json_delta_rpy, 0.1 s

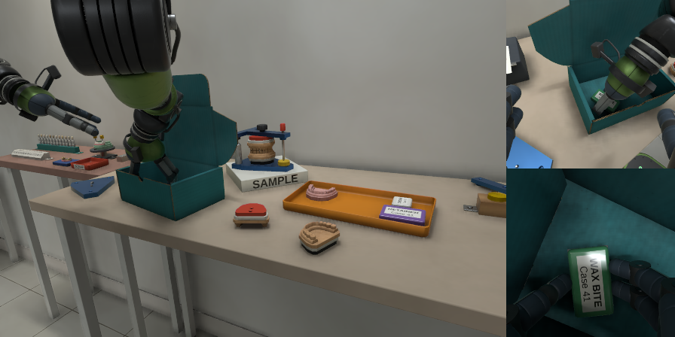R 470 -36 23, 22 -3 -97, -1 -100 3, 34, tips 0 -26 145, 12 26 147, -12 26 146. L 441 88 189, 46 -68 -57, -83 -56 0, 126, tips 0 75 145, 12 -74 147, -12 -74 147. Base. Camera -229 -404 287, 94 17 -29, 16 -99 -6

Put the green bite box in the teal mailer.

{"right": {"grip": 0.16, "thumb": {"thumb_x": 0.0, "thumb_y": -5.0, "thumb_z": 1.7}, "index": {"index_x": 0.0, "index_y": 4.0, "index_z": 1.0}, "middle": {"middle_x": 0.0, "middle_y": 3.5, "middle_z": 1.0}}}
